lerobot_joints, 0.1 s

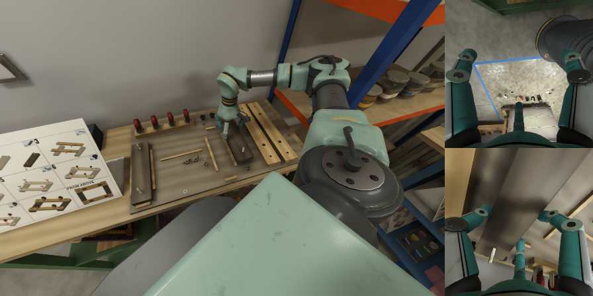R joints 80 69 -94 101 -124 93 120, 446 -423 65, 1 0 -100, 40 92 0, 78, tips 0 -57 147, 35 24 147, -35 24 146. L joints -10 121 12 122 -89 88 -82, 347 394 282, 0 0 -100, 0 -100 0, 142, tips 0 82 147, 71 -41 147, -71 -41 147. Torso joints 430. Base. Head -42 52. Camera 80 -53 598, 45 -41 -79, -68 -74 0
{"right_j1.pos": 79.9, "right_j2.pos": 68.7, "right_j3.pos": -93.7, "right_j4.pos": 101.3, "right_j5.pos": -124.3, "right_j6.pos": 92.7, "right_j7.pos": 119.5, "right_grip.pos": 55, "right_thumb_x.pos": 0.0, "right_thumb_y.pos": -56.8, "right_thumb_z.pos": 146.6, "right_index_x.pos": 34.8, "right_index_y.pos": 23.8, "right_index_z.pos": 146.6, "right_middle_x.pos": -35.0, "right_middle_y.pos": 23.8, "right_middle_z.pos": 146.1, "left_j1.pos": -10.2, "left_j2.pos": 121.2, "left_j3.pos": 11.8, "left_j4.pos": 121.8, "left_j5.pos": -89.2, "left_j6.pos": 88.4, "left_j7.pos": -81.8, "left_grip.pos": 100, "left_thumb_x.pos": 0.0, "left_thumb_y.pos": 82.0, "left_thumb_z.pos": 146.6, "left_index_x.pos": 71.1, "left_index_y.pos": -41.1, "left_index_z.pos": 146.5, "left_middle_x.pos": -71.1, "left_middle_y.pos": -41.0, "left_middle_z.pos": 146.5, "t1.pos": 429.9, "forward.pos": 0.0, "left.pos": 0.0, "turn_left.pos": 0.0, "pan.pos": -42.5, "tilt.pos": 52.0}

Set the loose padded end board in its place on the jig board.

{"right_j1.pos": 81.6, "right_j2.pos": 63.6, "right_j3.pos": -95.1, "right_j4.pos": 108.7, "right_j5.pos": -126.4, "right_j6.pos": 94.5, "right_j7.pos": 131.8, "right_grip.pos": 44, "right_thumb_x.pos": 0.0, "right_thumb_y.pos": -40.8, "right_thumb_z.pos": 145.8, "right_index_x.pos": 32.8, "right_index_y.pos": 12.4, "right_index_z.pos": 145.3, "right_middle_x.pos": -34.1, "right_middle_y.pos": 11.8, "right_middle_z.pos": 145.1, "left_j1.pos": -10.2, "left_j2.pos": 121.3, "left_j3.pos": 11.9, "left_j4.pos": 121.7, "left_j5.pos": -89.1, "left_j6.pos": 88.5, "left_j7.pos": -81.9, "left_grip.pos": 100, "left_thumb_x.pos": 0.0, "left_thumb_y.pos": 82.0, "left_thumb_z.pos": 146.6, "left_index_x.pos": 71.1, "left_index_y.pos": -41.1, "left_index_z.pos": 146.5, "left_middle_x.pos": -71.1, "left_middle_y.pos": -41.0, "left_middle_z.pos": 146.5, "t1.pos": 429.5, "forward.pos": 0.1, "left.pos": 0.2, "turn_left.pos": 0.0, "pan.pos": -42.4, "tilt.pos": 52.0}
